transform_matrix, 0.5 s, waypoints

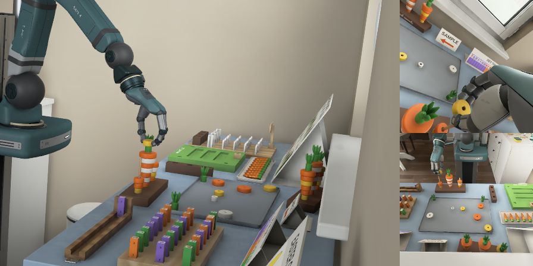R 508 -154 169, 1 0 -100, 93 -36 0, 25, tips 15 26 124, 24 66 125, 6 68 125. Base. Camera 1016 -1806 515, -22 96 -18, 97 24 10
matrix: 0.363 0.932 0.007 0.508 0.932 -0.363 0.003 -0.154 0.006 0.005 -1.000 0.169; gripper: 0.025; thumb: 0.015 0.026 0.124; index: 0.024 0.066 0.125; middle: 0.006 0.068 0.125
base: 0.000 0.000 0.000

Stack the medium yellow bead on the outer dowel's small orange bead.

matrix: 0.392 0.920 0.001 0.492 0.920 -0.392 0.002 -0.170 0.002 0.000 -1.000 0.143; gripper: 0.011; thumb: 0.016 0.039 0.120; index: 0.023 0.059 0.123; middle: 0.006 0.062 0.123
